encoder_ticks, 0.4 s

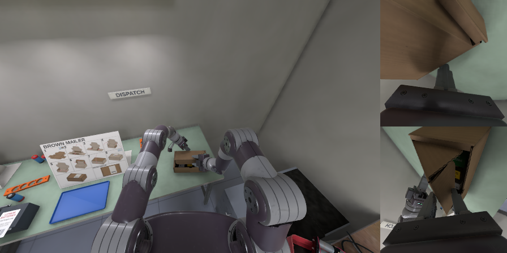R joints -8 23 58 94 -41 -46 -55, 467 -26 120, 54 55 -64, -74 -4 -67, 38. L joints -6 82 -9 63 -137 -48 98, 595 20 58, 2 -51 -86, 84 48 -26, 0. Torso joints 785. Base. Camera 25 0 845, 72 0 -69, 1 -100 0
1956,2305,2703,3112,1581,1529,1427,38,1980,2979,1950,2766,491,1505,3165,0,785,0,0,2048

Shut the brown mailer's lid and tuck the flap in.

1957,2309,2710,3108,1588,1518,1414,38,1980,2980,1950,2766,491,1505,3165,0,785,0,0,2048
